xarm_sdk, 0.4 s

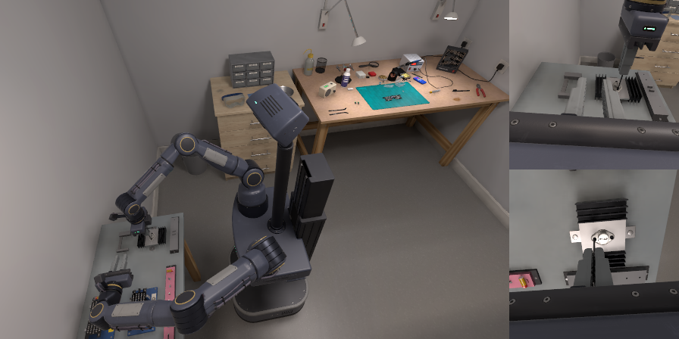R 554 -35 93, 0 0 -100, 1 -100 0, 2. L 625 94 143, 1 -97 -25, -100 -1 0, 20. Base. Camera 179 595 1150, -11 -65 -75, -98 18 0
right.set_servo_cartesian([554.2, -35.4, 92.9, 179.9, -0.1, 0.3])
right.set_gripper_position(19)
left.set_servo_cartesian([624.7, 93.8, 143.4, -179.6, -75.4, -90.1])
left.set_gripper_position(156)
base.move(0.0, 0.0, 0.0)

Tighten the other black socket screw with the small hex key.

right.set_servo_cartesian([554.1, -36.0, 88.1, 179.9, -0.1, 0.3])
right.set_gripper_position(0)
left.set_servo_cartesian([624.6, 93.9, 143.5, -179.6, -75.4, -90.1])
base.move(-0.1, -0.1, 0.0)
